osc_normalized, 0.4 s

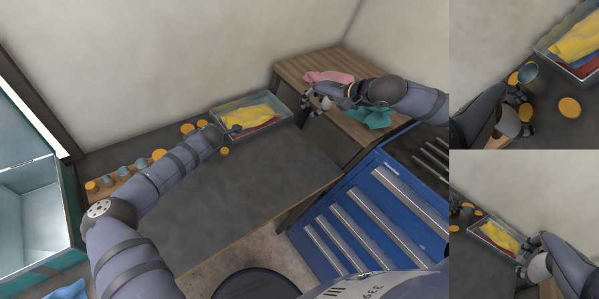R 559 -252 213, 21 4 -98, 96 19 21, 23, tips 15 28 125, 24 66 126, 6 65 125, -10 40 66, -21 39 60. L 637 93 15, 0 0 -100, -99 -15 0, 52, tips 15 -13 125, 23 -80 125, 6 -81 126, -10 -40 66, -22 -39 59. Base. Camera 170 213 665, 55 -26 -80, -33 -94 8

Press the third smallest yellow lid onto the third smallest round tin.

[0.000, 0.000, 0.000, 0.000, 0.000, 0.000, 0.53, 0.000, 0.000, 0.000, 0.000, 0.000, 0.000, 0.000, 0.000, 0.000, 0.000, 0.000, 0.000, 0.000, 0.000, 0.000, 0.000, 0.000, 0.000, 0.000, 0.000, 0.000, 0.25, 0.000, -0.062, 0.000, 0.000, 0.054, 0.000, -0.005, 0.052, 0.000, 0.000, 0.000, 0.000, 0.000, 0.000, 0.000, 0.000, 0.000, 0.000]
